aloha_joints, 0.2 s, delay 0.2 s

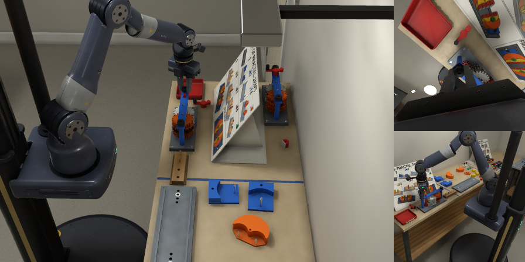R joints -45 42 80 0 58 165, 404 349 925, 0 0 -100, 87 -49 0, 24. Torso joints 505. Base. Camera 527 -1120 2022, -4 75 -67, 100 4 -2
[-0.790, 0.727, 1.401, 0.004, 1.012, 2.871, 0.21, 0.505, 0.000, 0.000, 0.000]

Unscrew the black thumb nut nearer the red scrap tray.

[-0.790, 0.726, 1.402, 0.003, 1.010, 2.119, 0.16, 0.505, 0.000, 0.000, 0.000]
